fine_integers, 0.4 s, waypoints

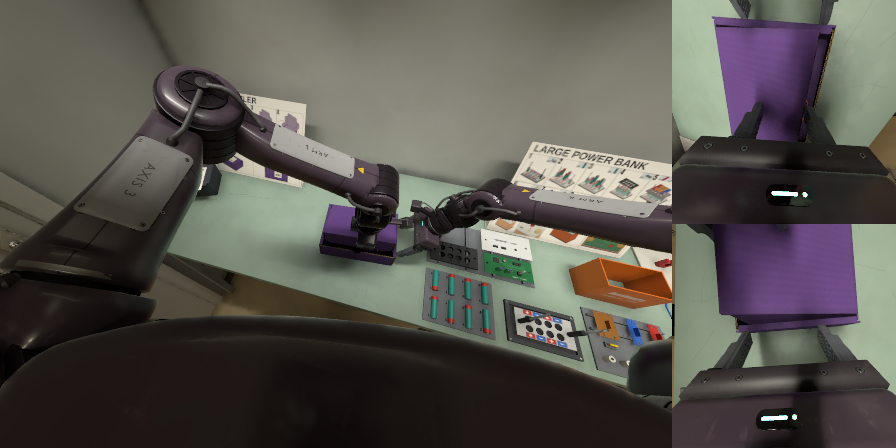R 467 -168 72, 4 48 -88, 100 -8 0, 90. L 451 -50 111, 26 -1 -96, -96 7 -26, 56. Base. Head 6 58. Camera 121 5 701, 52 5 -85, 10 -100 0
46679,-16826,7236,-20269,-18639,-5224,8999,45107,-4981,11106,-20003,21579,-2853,5629,0,0,0,988,10205

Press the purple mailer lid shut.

46582,-16894,6576,-20370,-18676,-5058,8968,44103,-4886,9406,-20801,22506,-1181,7957,14,5,4,974,10202
